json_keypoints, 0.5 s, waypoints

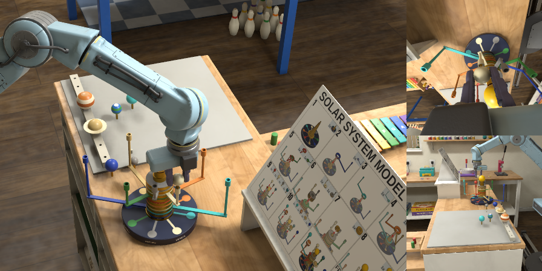R 611 -231 190, 2 0 -100, -100 -1 -2, 26. Base. Camera 239 -1226 1236, 29 70 -66, 94 -35 4
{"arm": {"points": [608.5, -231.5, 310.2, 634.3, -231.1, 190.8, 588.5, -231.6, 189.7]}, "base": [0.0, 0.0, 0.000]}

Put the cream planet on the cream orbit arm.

{"arm": {"points": [608.3, -231.7, 306.0, 621.2, -231.6, 186.3, 601.2, -231.8, 185.8]}}
